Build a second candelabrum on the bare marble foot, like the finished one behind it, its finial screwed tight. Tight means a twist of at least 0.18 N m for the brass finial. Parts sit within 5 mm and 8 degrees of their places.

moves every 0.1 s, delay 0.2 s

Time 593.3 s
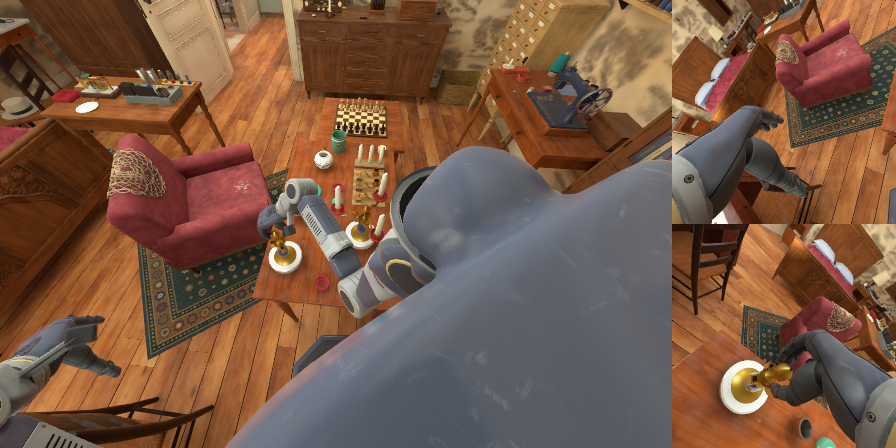C558 R450669344500600500400500499035t514522625i524571625m506572626r490541563l478540557e517633285 L390624257500600500571500429096t515512623i521394624m504394625r487393622l472396602e440633202 E455557

hold
Rl501500501
R501499499500498500500t501503499m500499499
R501499499500496500500t501507499i500498500m500496499l500500499
R500499500500492500500t500502500i500500501m500499500l500499500
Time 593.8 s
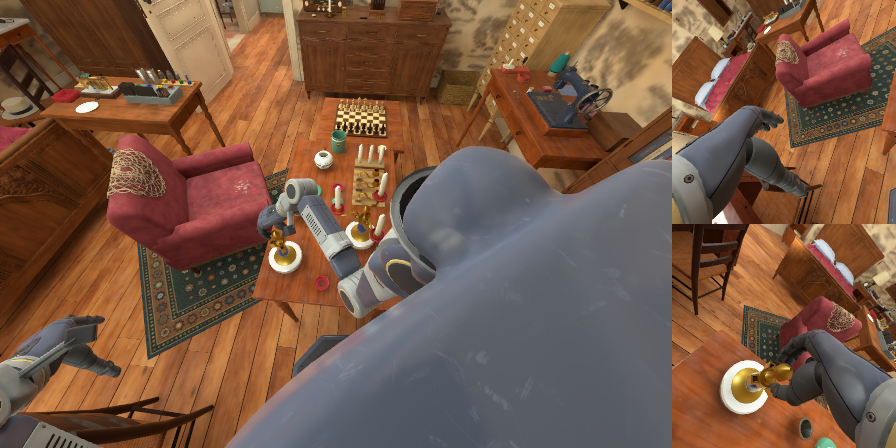C558 R450669343501600500400501497034t515523624i523571625m506571625r490541565l479539559e517633285 L390624257500600500571500429096t515512623i521394624m504394625r487393622l472396602e440633202 E455557

R500500500500485500500t500506499i500498499m500497499r500500499l500500499
R501500500500485500500t500503500i500495500m500496500r500499501l500500501
hold
R500499499500500500500t500497501m500497501r500500501
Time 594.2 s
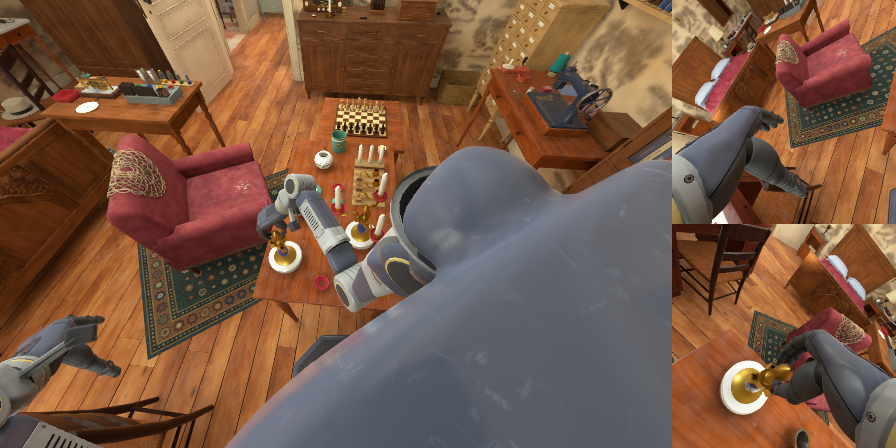C558 R450670344501600500402501480025t515528624i523569625m506567624r490540565l478539559e514632289 L390624257500600500571500429096t515512623i521394624m504394625r487393622l472396602e440633202 E455557

R501499498500503500500i500495500m500496500
R501499499500503500500i500495500m500495500
R501500500500503500500i500495500m501500500
R501500500500503500500
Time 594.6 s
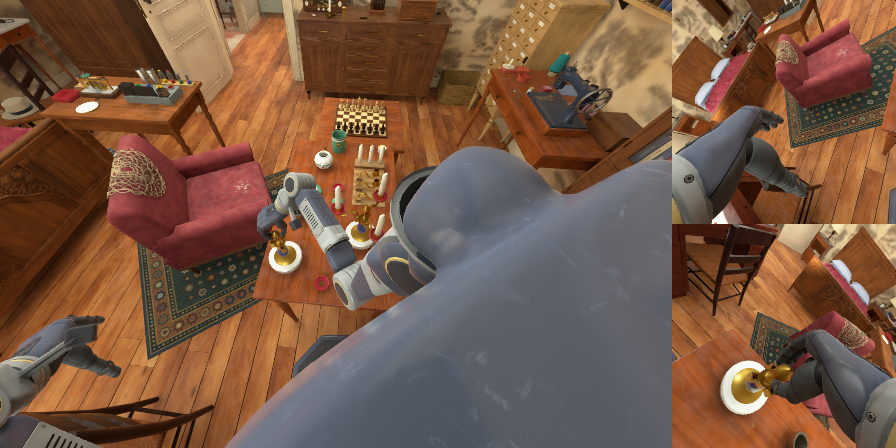C558 R450669344501600500402501482023t515526625i524563626m506565626r490540566l478539560e514632288 L390624257500600500571500429096t515512623i521394624m504394625r487393622l472396602e440633202 E455557

R502500499500503500500t501513497i499495498m500494497r500500499l501500499
R502500499500507500500t502525492i498489496m499488495r500500497l501500497
R502500499500516500500t503532487i497485494m499483493
R501499499500523500500r500500497l501500497
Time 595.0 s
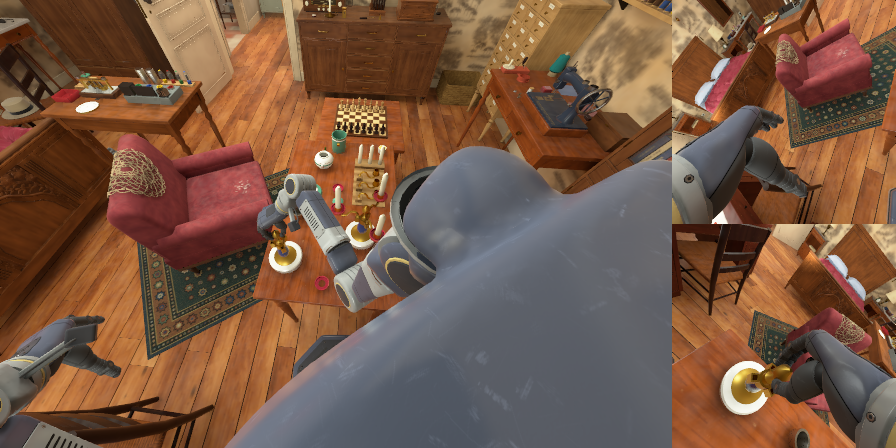C558 R450670343501600500401501489018t515529624i523561625m506564625r490540565l479539559e516633287 L391625257500600500571500429096t515512623i521394624m504394625r487393622l472396602e440633202 E455557

R501499500500525500500i498485494m499483493r500500497l501501497
R501499500501525500500m499482492
R501499500501525500500t506529488r500500497l500500498
R502499500500520500500t507529488l500500498
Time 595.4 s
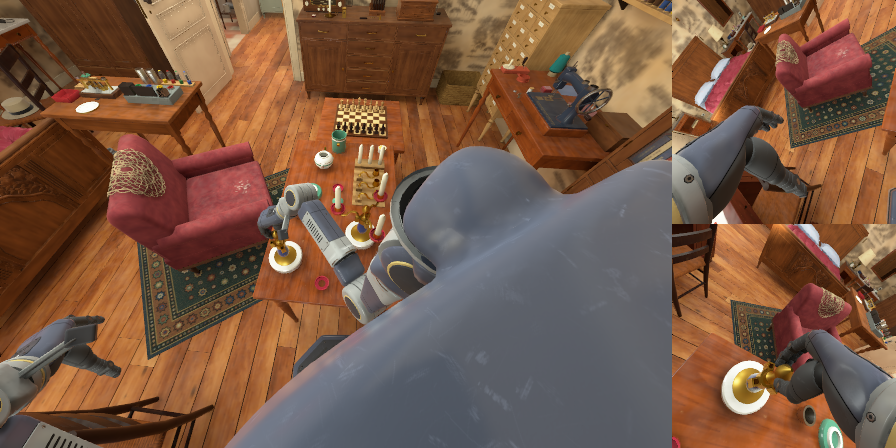C558 R450670343501600500403501525017t513531624i524560625m507565625r490540561l479540555e522634281 L391624257500600500571500429096t515512623i521394624m504394625r487393622l472396602e440633203 E455557

R502499500500510500500i497487495r500501497l500500498
R502499500500503500500
R502499500500501500500t509529488r500501498l500501498
hold
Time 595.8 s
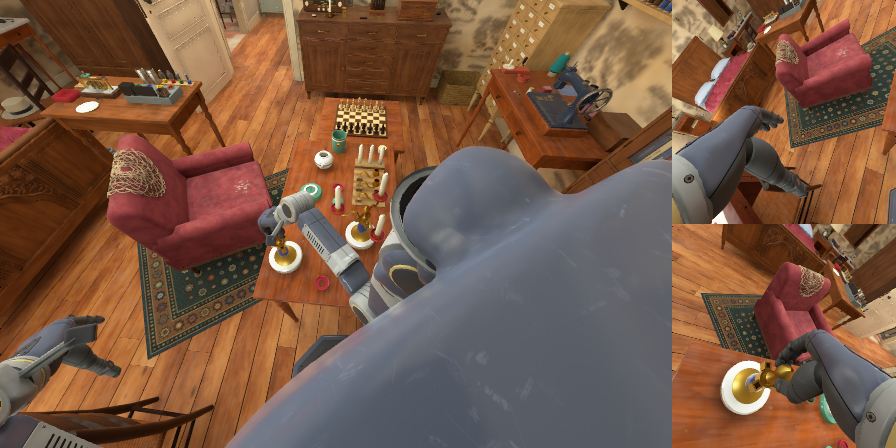C558 R450670343500600500409500542017t512531624i524559625m508565625r490541558l479540553e525635278 L391625257500600500571500429096t515512623i521394624m504394625r487393622l472396602e440633202 E455557

hold
Rt506517495i498493497m498489496
Rt500502500i500499500m500499500l500500501
Rt500499500i500501500m500501500
Rt500498500i500502500m501502500
Rt500497500i500503500m500503500
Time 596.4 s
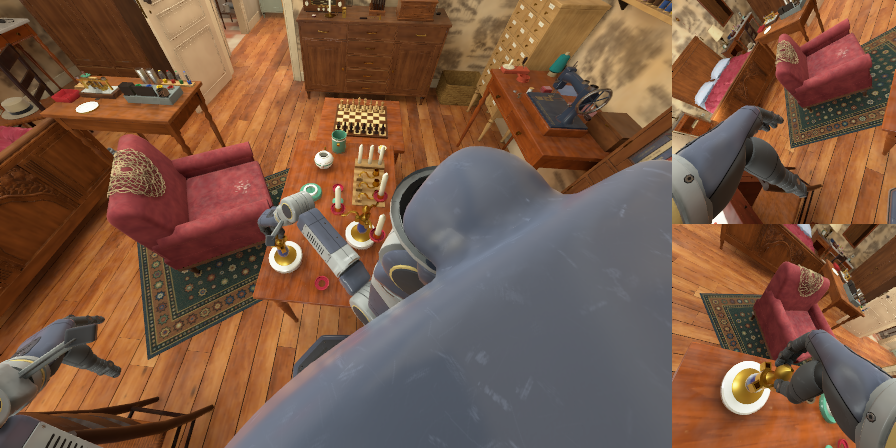C558 R450669343500600500409500542020t511529624i524561625m508567626r490541557l478541552e525635278 L391625257500600500571500429096t515512623i521394624m504394625r487393622l472396602e440633203 E455557

Rt501493500i500508500m500506500r500500502l500499501
Rt502494500i500510500m499505499r500500504l501499504
Rt503496500i499508500m499501499r500499503l500499503
Ri499503500r500499506l500500502
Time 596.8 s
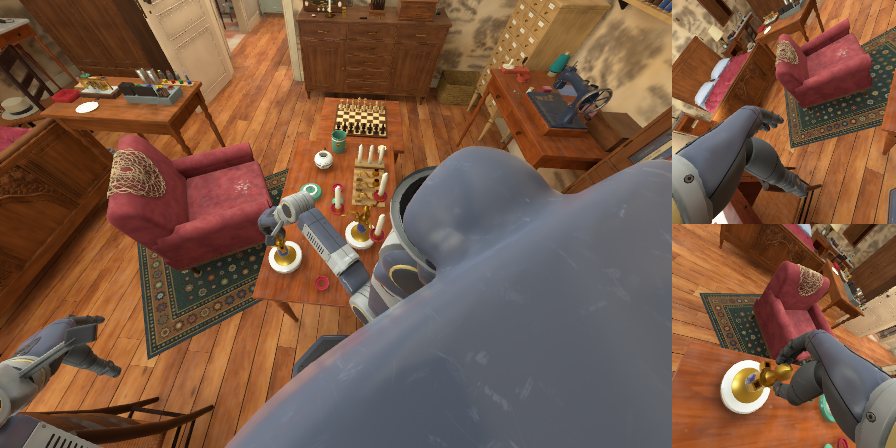C558 R450669343500600500409501542033t512523624i524569625m508573626r490541559l478540554e524635278 L390624257500600500571500429096t515512623i521394624m504394625r487393622l472396602e440633202 E455557

R501499499m499499500l500500502
Ri500499500r500501503
Rr500500502
Rl500500502
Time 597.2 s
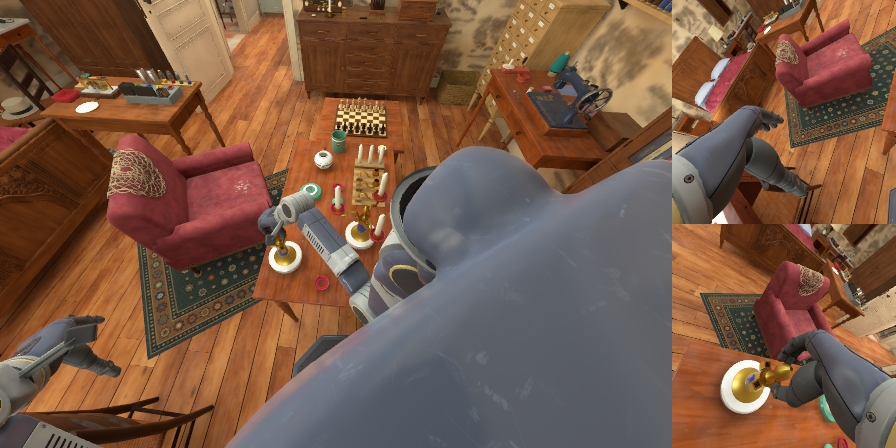C558 R450669343500600500409501542035t514522624i523571625m506572625r490540565l478540557e524635278 L390624257500600500571500429096t515512623i521394624m504394625r487393622l472396602e440633202 E455557

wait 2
R501500499500497500500t501501500m500499500l501499501
R501500499500493500500t501509499i500496499m500496499r500501499l501500500
R501499500500488500500t501503500i500499500m500499500r500501500l501500501
R501499500500484500500t501509498i500495499m500495499r500501498l500500499
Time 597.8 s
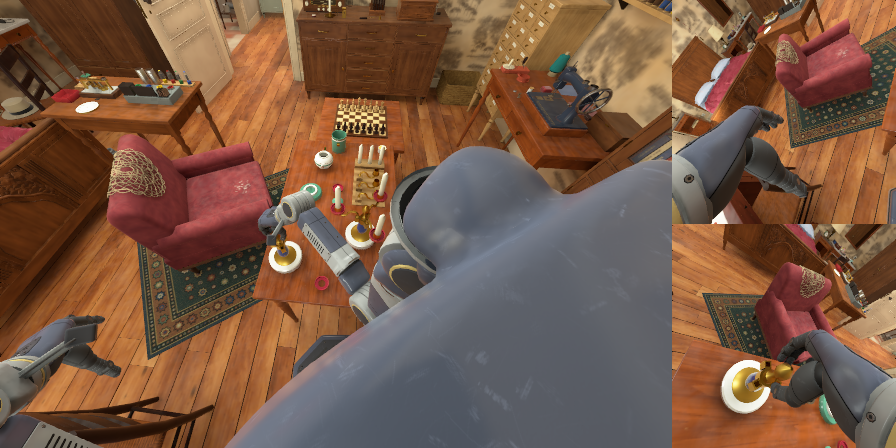C558 R450670343501600500407501537031t515524624i524570625m506570625r490540566l479539559e524635279 L390624257500600500571500429096t515512623i521394624m504394625r487393622l472396602e440633202 E455557

Rt500501501i500497501m500496501r500500501l500500501
hold
R501500499500502500500t499495501i500497500m500501500
R501500499500503500500i500495500
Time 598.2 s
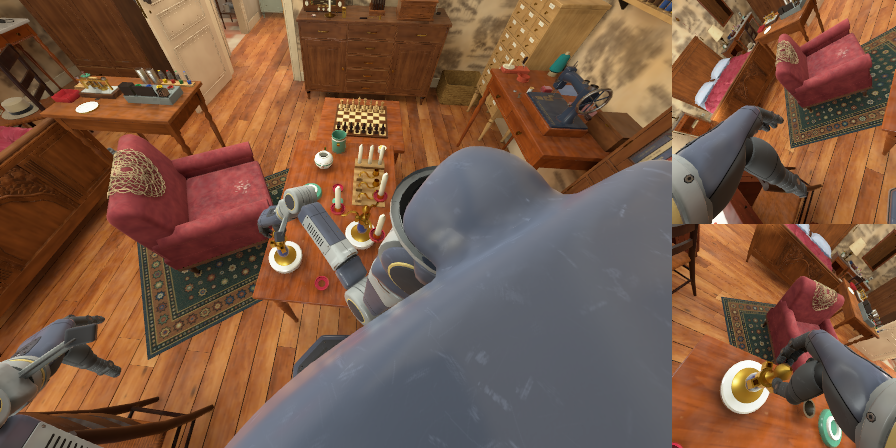C558 R450669343501600500403501524024t516528624i524566626m506567626r490540566l479539560e522634281 L390624257500600500571500429096t515512623i521394624m504394625r487393622l472396602e440633202 E455557

R501500499500503500500i500495500
R501500499500503500500i500498500
R501500499500503500500t501513497i499495498m500495498r500500498l500500499
R501499500500504500500t502525492i498490496m499489496r500500497l500500497
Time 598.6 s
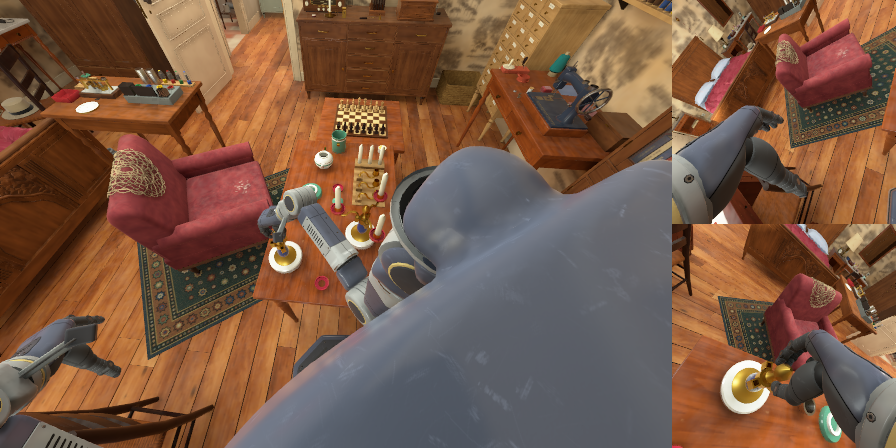C558 R450670343501600500404501528026t515524624i524563626m506568625r490540566l479539560e522634280 L390624257500600500571500429096t515512623i521394624m504394625r487393622l472396602e440633202 E455557

R502499500500512500500t503531488i498486494m499485494l501500497
R501499500501521500500t502524492i498488496m499488496r500500497
R501499500501524500500t504525490i498487495m500486495r500500497l501501498
R502499500500525500500t506527489m500485494l500500498
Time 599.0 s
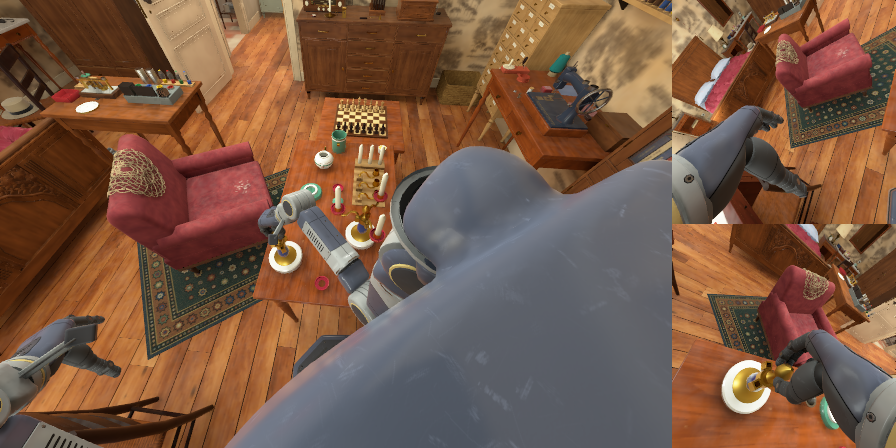C558 R450670343501600500411501545017t513531623i524560624m506566624r491540563l479539557e525635278 L391625257500600500571500429096t515512623i521394624m504394625r487393622l472396602e440633202 E455557

R502499501500526500500r499500497l500500498
R502499501500524500500t509526489m498483493l500500498
R503499501501515500500r500500497l500501498
R503499501501506500500
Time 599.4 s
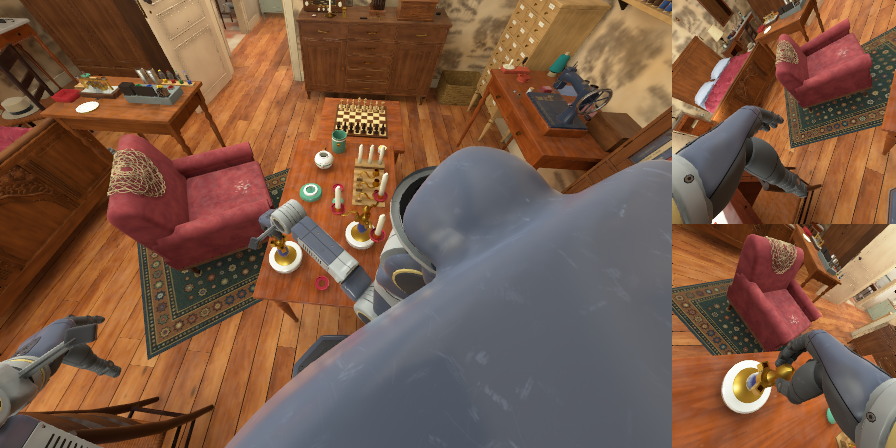C558 R450670343500600499433501574017t511532623i524560624m507568625r490540560l479540554e527635277 L391625257500600500571500429096t515512623i521394624m504394625r487393622l472396602e440633202 E455557

Rt511526490r500501498l500501498
hold
R502499500500500500500
Rt512527489r500501499l500501499
hold
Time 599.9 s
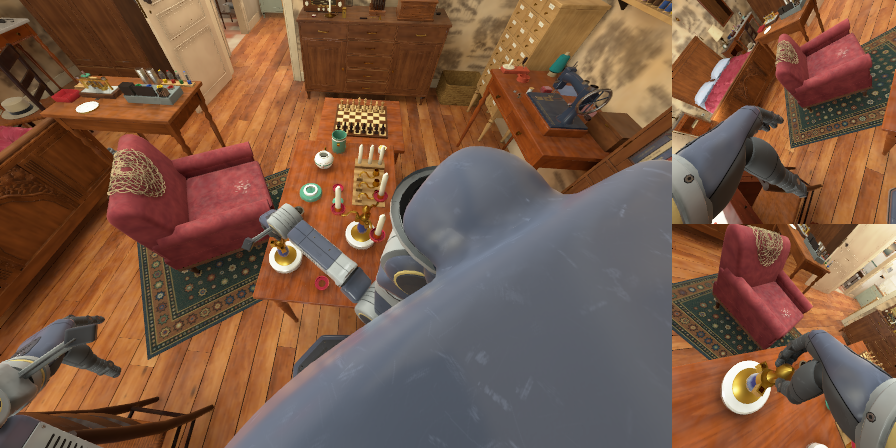C558 R450670343500600500436500576017t511532623i524559624m506567625r490541557l478541552e528635276 L391625257500600500571500429096t515512623i521394624m504394625r487393622l472396602e440633202 E455557

hold
R501499499500500500500t513527489r499501499
hold
hold
hold
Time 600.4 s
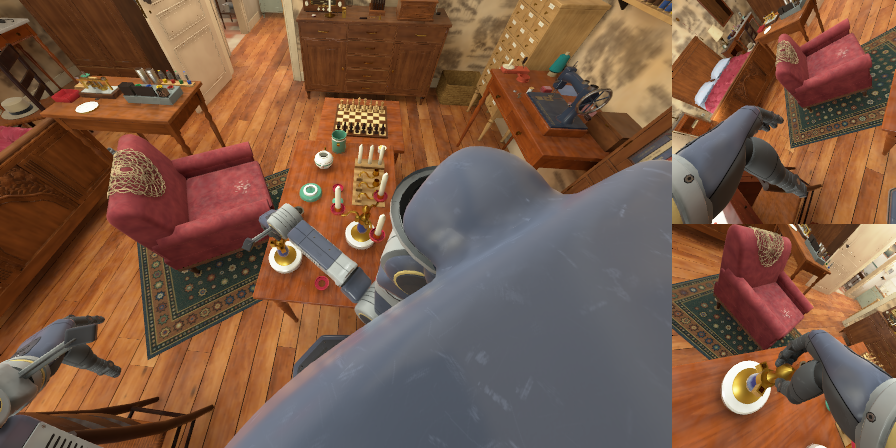C558 R449670343500600500435500576017t511532623i524560624m506567625r490542556l478542551e528635276 L391625257500600500571500429096t515512623i521394624m504394625r487393622l472396602e440633202 E455557

Rt513526490i498489496r500501500
Rt507513496i499495498m500492497
Rt500499500i500501500m500500501r500499500
Rt500498500i500502500m500501500r500499500
Rt500497500i500503500m499502500
Rt501497500i500503500m500503499
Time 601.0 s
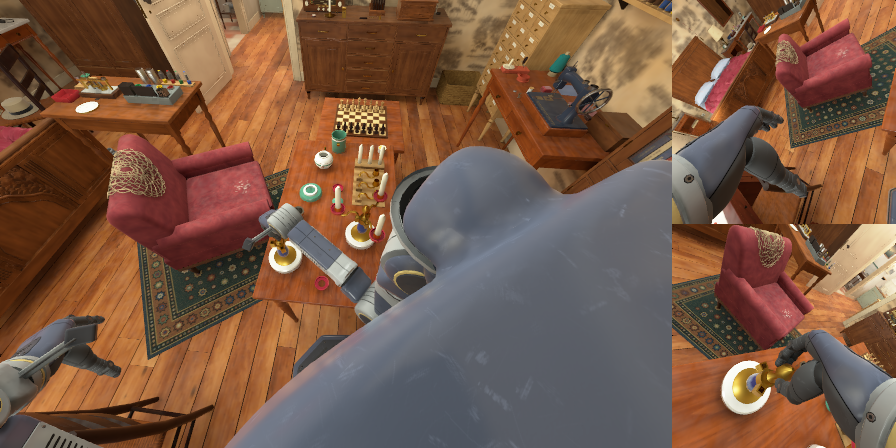C558 R449669343500600500435500576021t511530623i524561624m507569626r490542556l478542551e527635276 L390624257500600500571500429096t515512623i521394624m504394625r487393622l472396602e440633202 E455557

Rt502494500i500507500m500505499r500499502l500499502
R501500500t503495501i500507501m500505500r500499504l500499503
Rt503496501m500501501l501498505
Ri500503501m500497501r500499506l501499503
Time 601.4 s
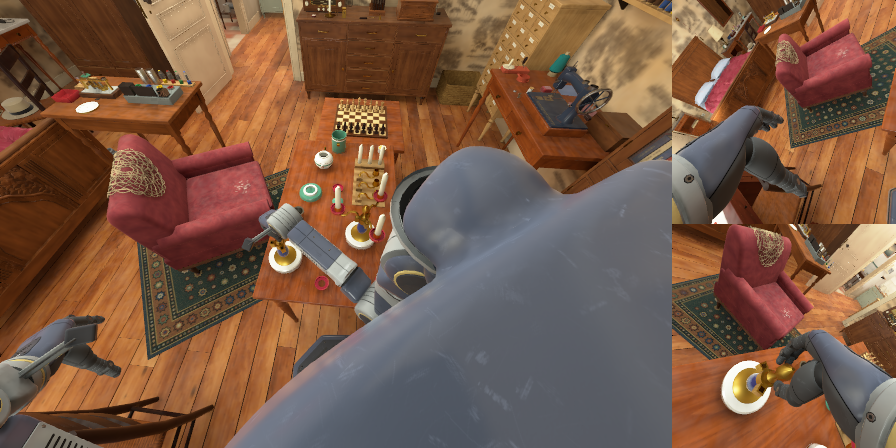C558 R449670343500600500435500576032t513524623i524568625m506574625r490541558l478541553e527635276 L390624257500600500571500429096t515512623i521394624m504394625r487393622l472396602e440633202 E455557

Rl501498503
Rr500500504l501499503
Rr500500502
Rr500500502l500500502
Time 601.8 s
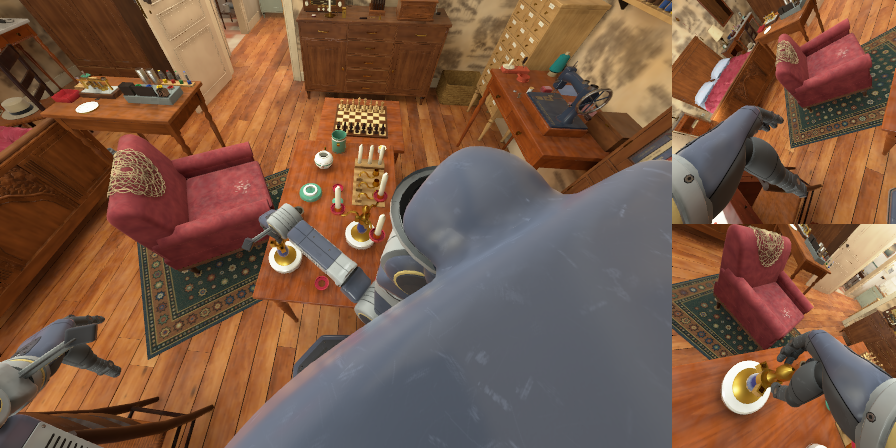C558 R449670343500600500435500576034t514522624i524571626m506571626r490540564l479539558e527635276 L390624257500600500571500429096t515512623i521394624m504394625r487393622l472396602e440633202 E455557

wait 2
R501499500499502500500
hold
R500500500500501500500
hold
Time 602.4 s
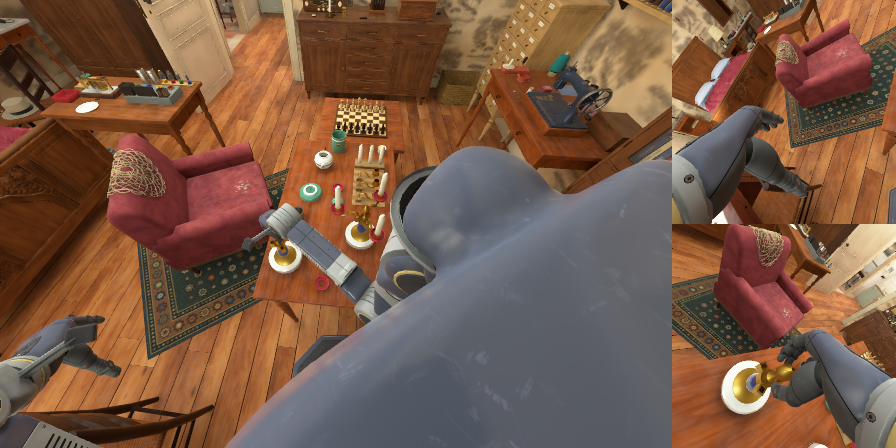C558 R449670343500600499437501577034t514522624i524571626m506571626r490540566l478539559e527635277 L390624257500600500571500429096t515512623i521394624m504394625r487393622l472396602e440633202 E455557

hold
R503491500
R504482501
R503473500
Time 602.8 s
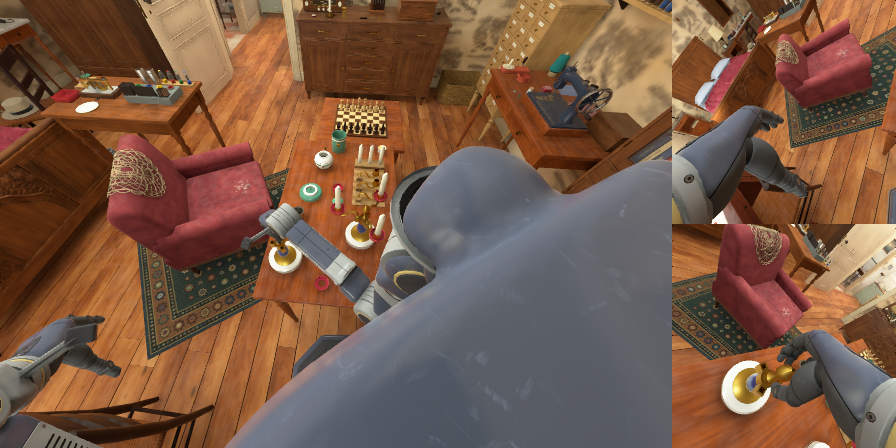C558 R449669343500600499437501578034t515522624i524571626m506571626r490540566l478539559e527635277 L390624257500600500571500429096t515512623i521394624m504394625r487393622l472396602e440633202 E455557

R502467499500499500500
R504460497500497500500
R506456494500496500500
R507458493500495500500
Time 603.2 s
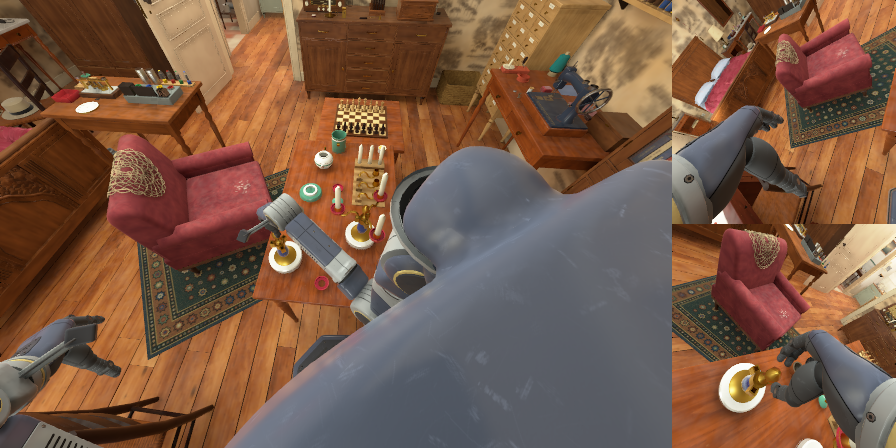C558 R450657343500600500436500577034t515522624i524571626m506571626r490540566l478539559e523635279 L390624257500600500571500429096t515512623i521394624m504394625r487393622l472396602e440633202 E455557

R506463494500495500500
R505472496500497500500
R504480497500498500500
R502489498
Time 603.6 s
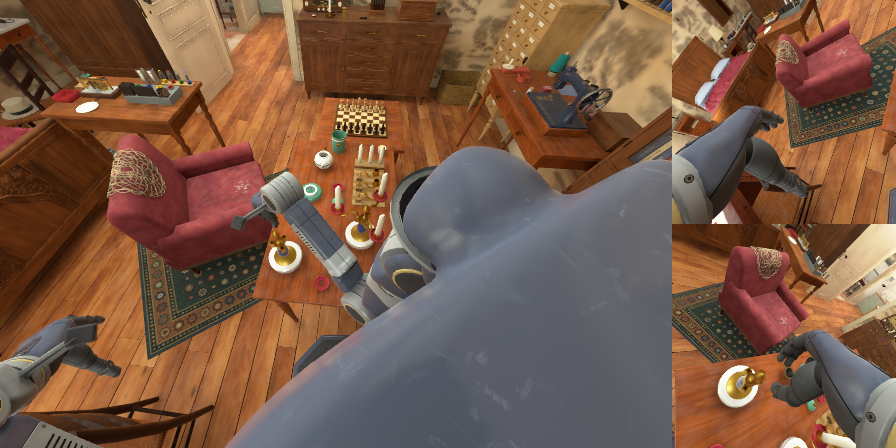C558 R453639341500600500431500572034t515522624i524571626m506571626r490540566l478539559e518634282 L390624257500600500571500429096t515512623i521394624m504394625r487393622l472396602e440633203 E455557

R501496499
hold
hold
B499500501
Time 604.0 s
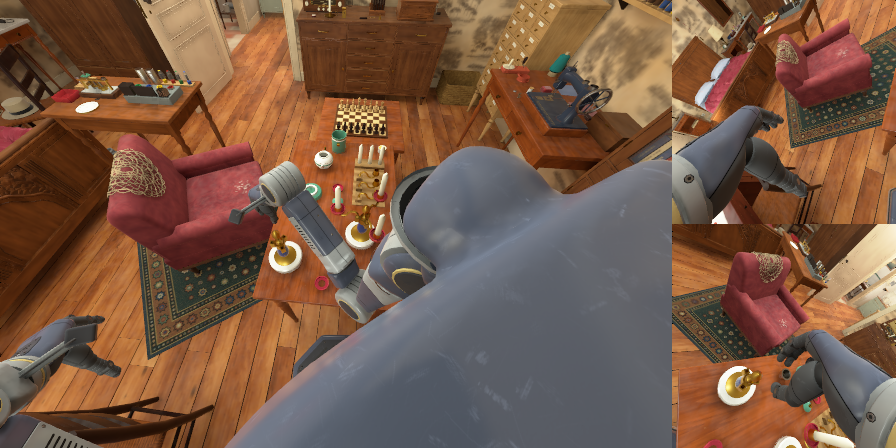C558 R453635340500600500430500571034t515522624i524571626m506571626r490540566l478539559e516633283 L390624257500600500571500429096t515512623i521394624m504394625r487393622l472396602e440633202 E455557

B494499505
B488497510
B481496516
B475495521
B469494527
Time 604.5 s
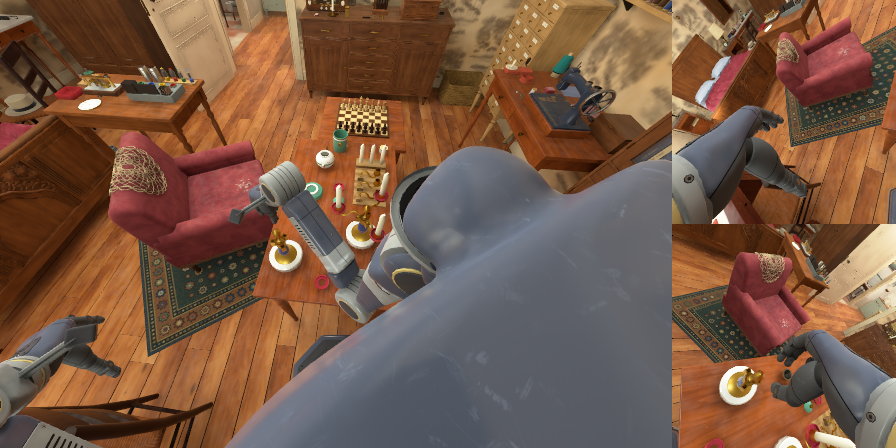C558 R454635340500600500430500571034t515522624i524571626m506571626r490540566l478539559e518633281 L391625256501600500571499429096t515512623i521394624m504394625r487393622l472396602e443633200 E455557

B464492531
B459491536
B455490540
B450489544
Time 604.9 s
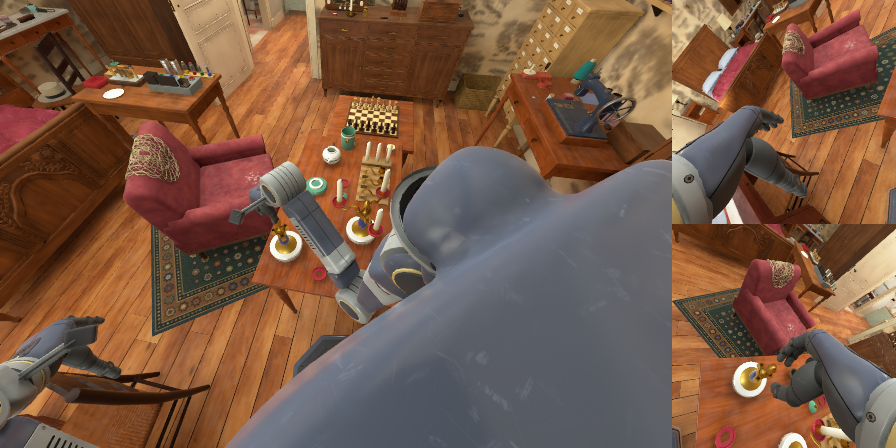C558 R454635340500600500430500571034t515522624i524571626m506571626r490540566l478539559e518633281 L391625256500600500571500429096t515512623i521394624m504394625r487393622l472396602e443633200 E455557

B445487548
B442486551
B439485553
B436485556
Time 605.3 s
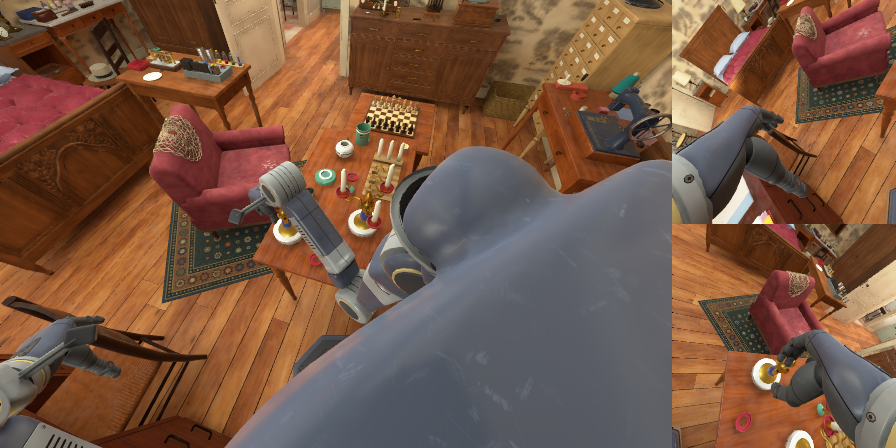C558 R454635340500600500430500571034t515522624i524571626m506571626r490540566l478539559e519633281 L391625256500600500571500429096t515512623i521394624m504394625r487393622l472396602e444633199 E455557

B434484558
B433483559
B431483560
B431483561
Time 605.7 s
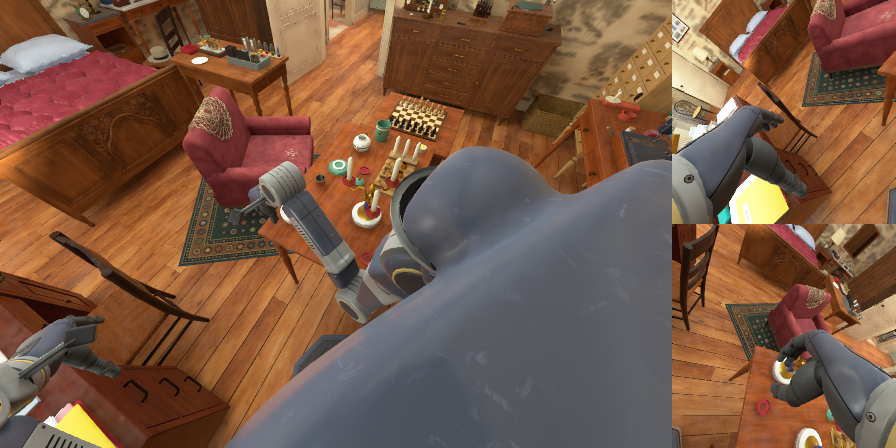C558 R453635340500600500430500571034t515522624i524571626m506571626r490540566l478539559e519633281 L391625257500600500571500429096t515512623i521394624m504394625r487393622l472396602e444633199 E455557

B431483561
B432483560
B433484559
B434484558
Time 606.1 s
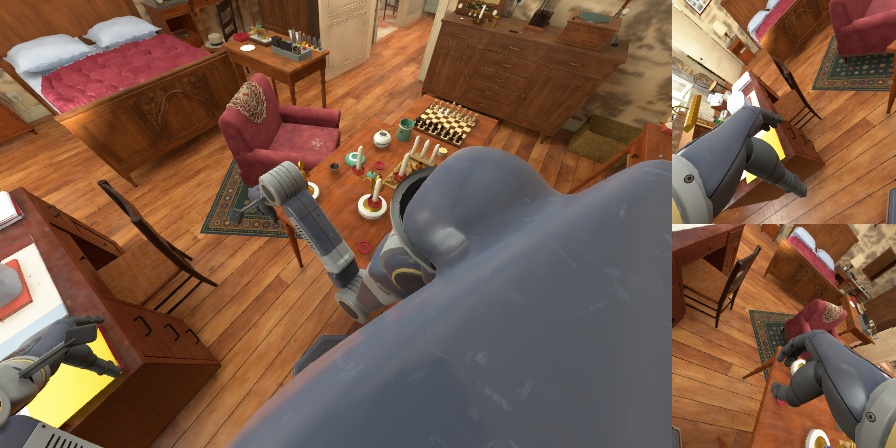C558 R453635340500600500430500571034t515522624i524571626m506571626r490540566l478539559e518633281 L391625257500600500571500429096t515512623i521394624m504394625r487393622l472396602e444633199 E455557

B436485556
B440486553
B443487550
B447487546
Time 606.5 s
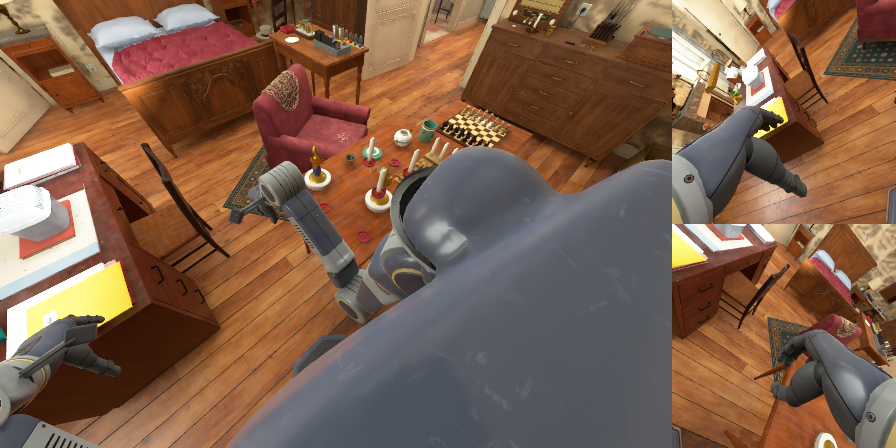C558 R453635341500600500430500571034t515522624i524571626m506571626r490540566l478539559e517633282 L390624257500600500571500429096t515512623i521394624m504394625r487393622l472396602e443633200 E455557

B451489543
B456490539
B460491535
B466492530
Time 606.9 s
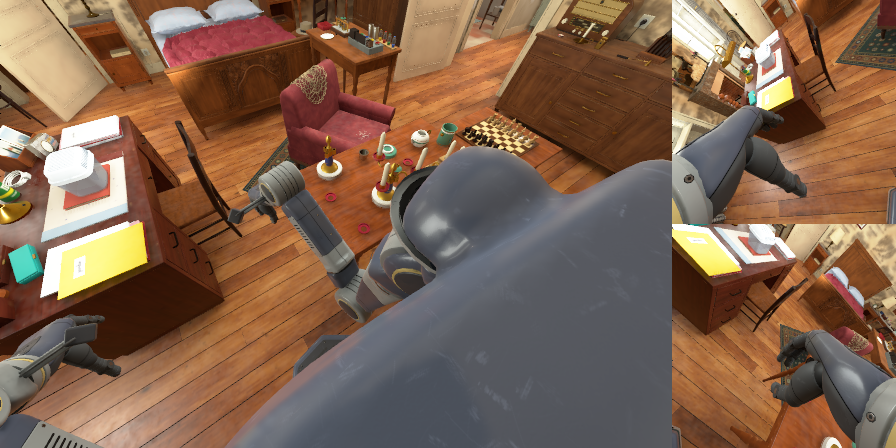C558 R453635341500600500430500571034t515522624i524571626m506571626r490540566l478539559e517633282 L390624257500600500571500429096t515512623i521394624m504394625r487393622l472396602e441633201 E455557

B471494525
B477496519
B483497514
B490498509
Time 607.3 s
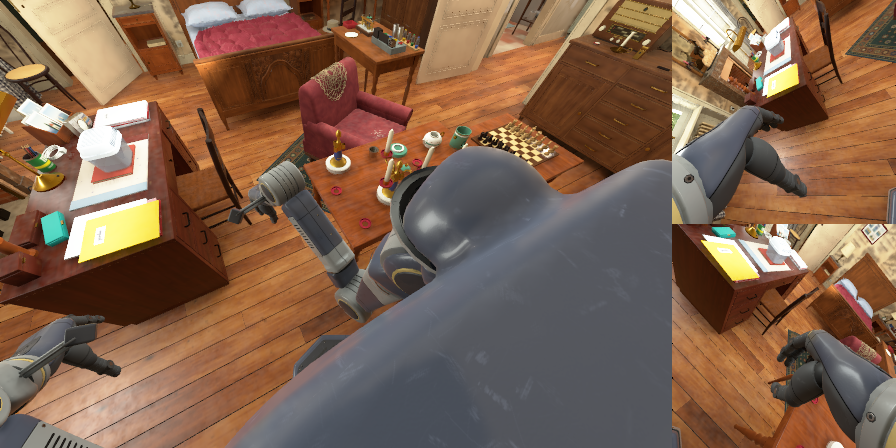C558 R453635341500600500430500571034t515522624i524571626m506571626r490540566l478539559e516633283 L390624257500600500571500429096t515512623i521394624m504394625r487393622l472396602e440633202 E455557

B496499504
B499498501
B500494501
B499488503
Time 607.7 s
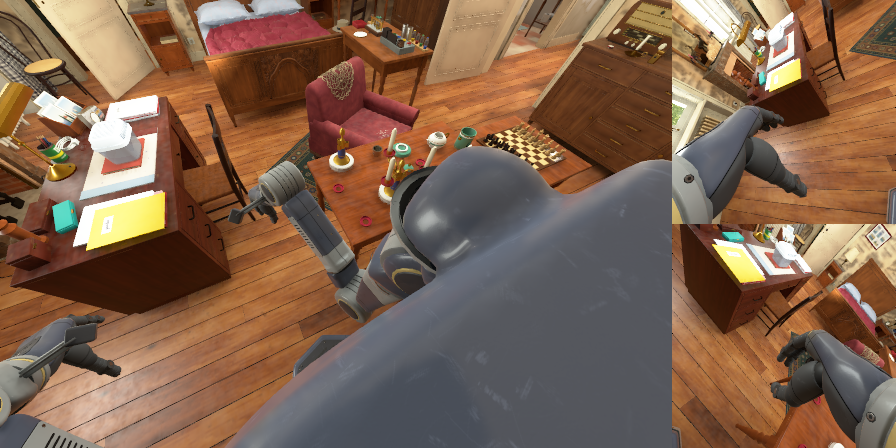C558 R453635341500600500430500571034t515522624i524571626m506571626r490540566l478539559e516633283 L390624257500600500571500429096t515512623i521394624m504394625r487393622l472396602e439633203 E455557

B498483504
B497478505
B497473506
B496468507
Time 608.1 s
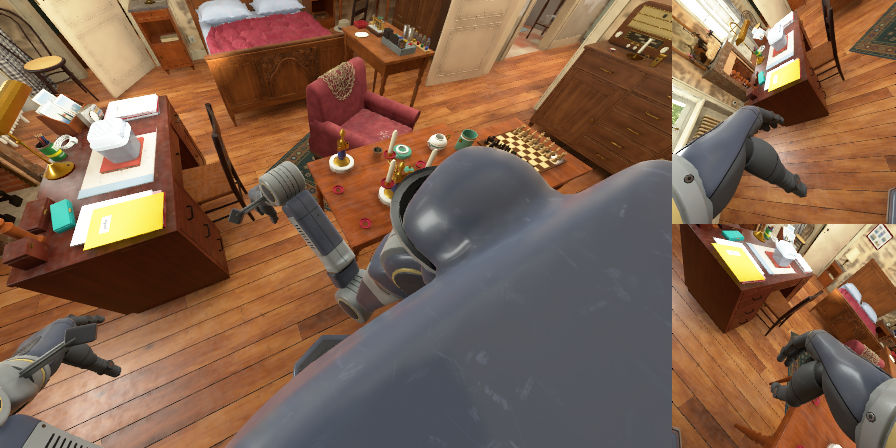C558 R454635340500600500430500571034t515522624i524571626m506571626r490540566l478539559e518633284 L391625257500600500571500429096t515512623i521394624m504394625r487393622l472396602e442633204 E455557

B496465508
B496461510
B495456511
B495452511
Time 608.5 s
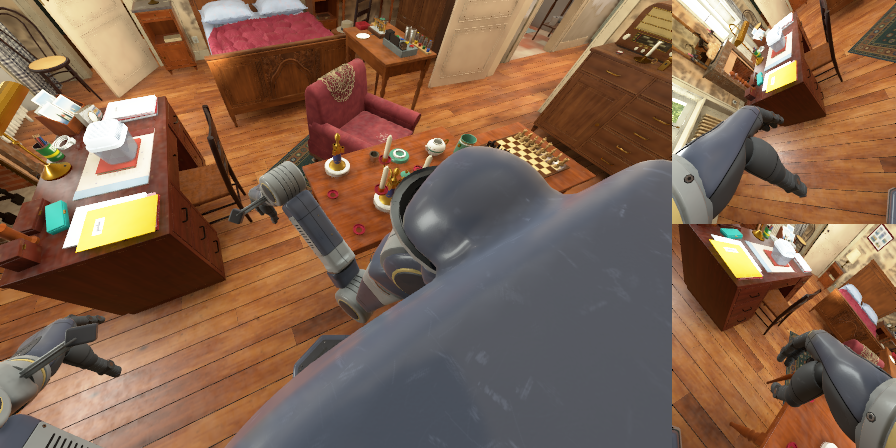C558 R453635340500600500430500571034t515522624i524571626m506571626r490540566l478539559e518633284 L391625257500600500571500429096t515512623i521394624m504394625r487393622l472396602e442633204 E455557

B495449511
B494446512
B493443513
B494440514
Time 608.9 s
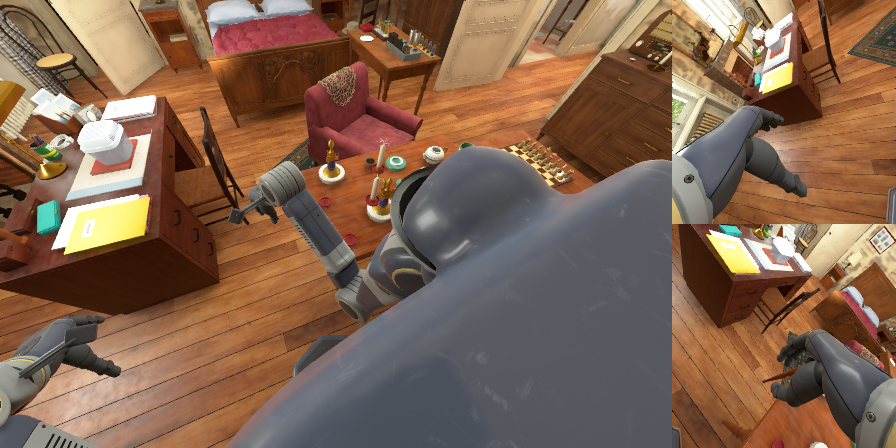C558 R453635340500600500430500571034t515522624i524571626m506571626r490540566l478539559e519633285 L391624257500600500571500429096t515512623i521394624m504394625r487393622l472396602e443633204 E455557

B494438515
B493436515
B493434515
B493432516
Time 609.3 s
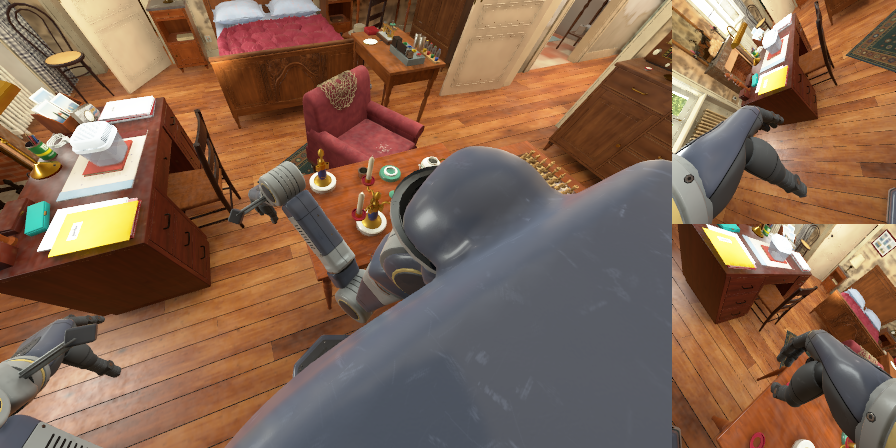C558 R453635340500600500430500571034t515522624i524571626m506571626r490540566l478539559e519633285 L390625257500600500571500429096t515512623i521394624m504394625r487393622l472396602e443633205 E455557

B493432516
B493431516
B493431516
B493431516
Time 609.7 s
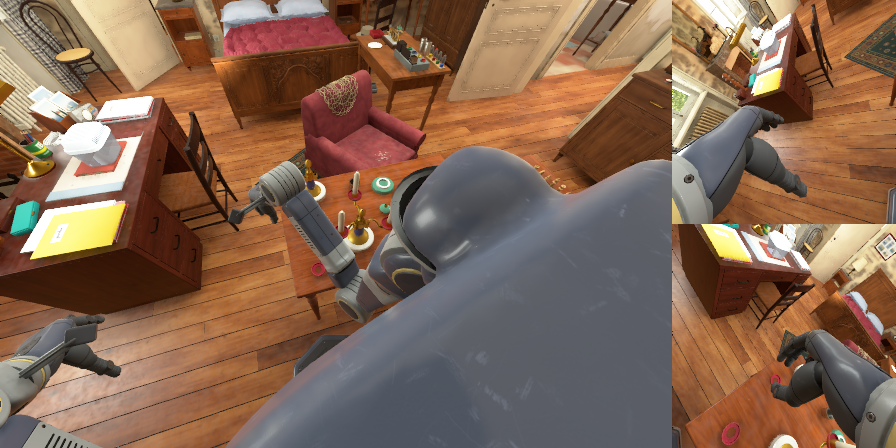C558 R453635340500600500430500571034t515522624i524571626m506571626r490540566l478539559e519633285 L390624257500600500571500429096t515512623i521394624m504394625r487393622l472396602e443633205 E455557

B493432515
B493433515
B493434516
B493435515
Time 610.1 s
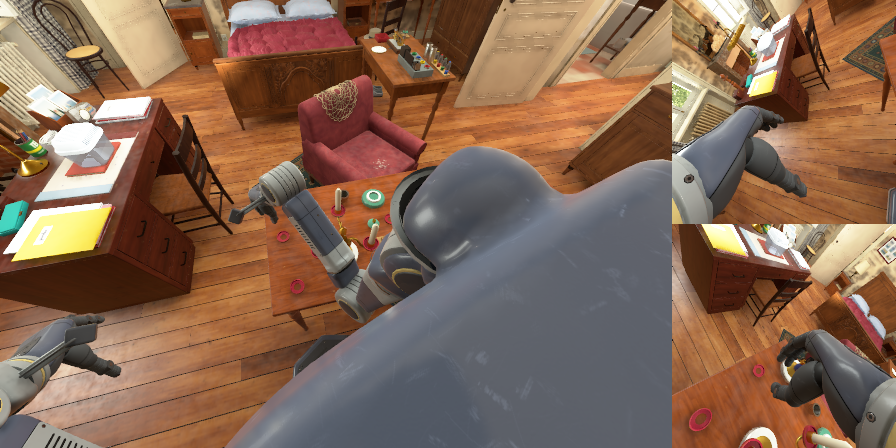C558 R453635340500600500430500571034t515522624i524571626m506571626r490540566l478539559e518633285 L390624257500600500571500429096t515512623i521394624m504394625r487393622l472396602e443633204 E455557

B493437514
B494440514
B494443514
B494446513
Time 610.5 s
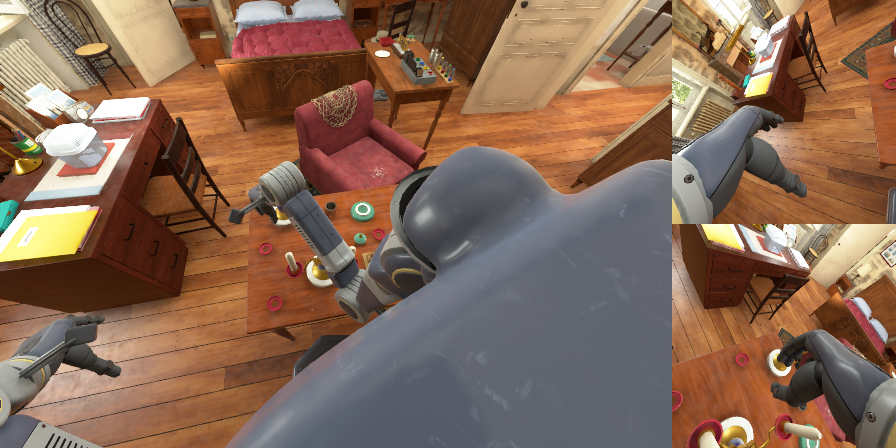C558 R453635340500600500430500571034t515522624i524571626m506571626r490540566l478539559e518633285 L390624257500600500571500429096t515512623i521394624m504394625r487393622l472396602e442633204 E455557

B494449512
B495452511
B495455510
B496460509
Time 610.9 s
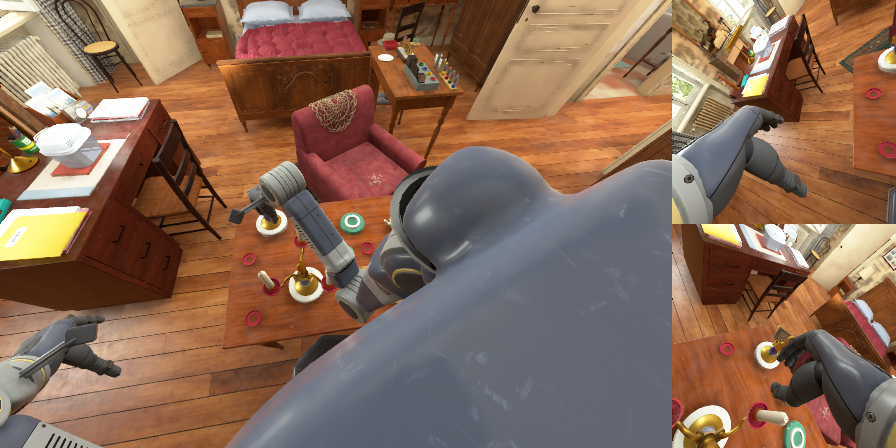C558 R453635340500600500430500571034t515522624i524571626m506571626r490540566l478539559e518633284 L390624257500600500571500429096t515512623i521394624m504394625r487393622l472396602e442633204 E455557

B496464508
B496468507
B497473507
B498478506
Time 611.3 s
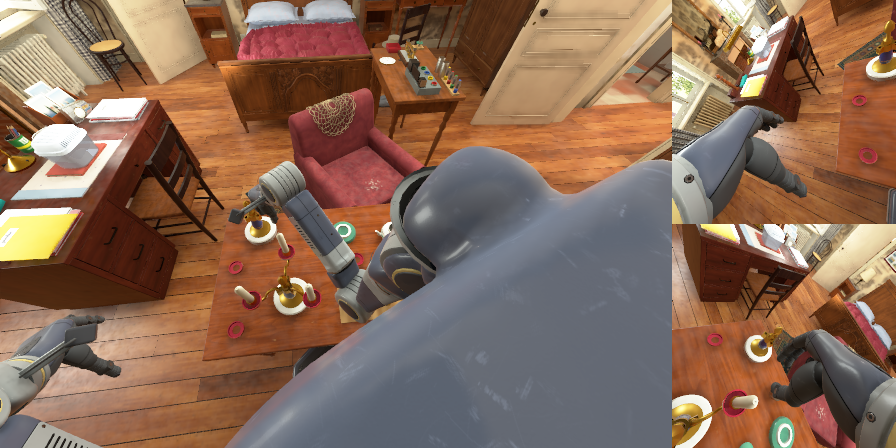C558 R453635340500600500430500571034t515522624i524571626m506571626r490540566l478539559e517633283 L390624256500600500571500429096t515512623i521394624m504394625r487393622l472396602e441633203 E455557

B498483504
B498488502
B499493501
hold
